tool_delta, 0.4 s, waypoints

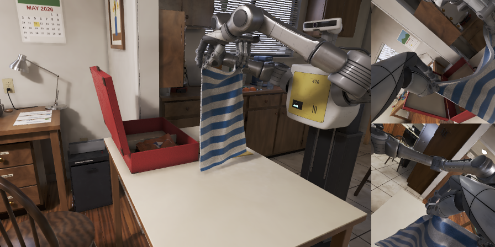R 241 65 1042, 12 97 -23, 45 -26 -85, 0, tips 18 45 135, 27 55 136, 2 52 136, -11 49 131. L 72 65 951, -39 91 17, 44 34 -83, 0, tips 17 -43 135, 27 -55 136, 4 -53 135, -11 -52 132. Base. Camera 522, 1 30 95, 100 -3 0

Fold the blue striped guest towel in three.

R500500500t504535483i494481491m503489494r500502501 L500500500t504468484i493521490m501509494r500499500 B500500500
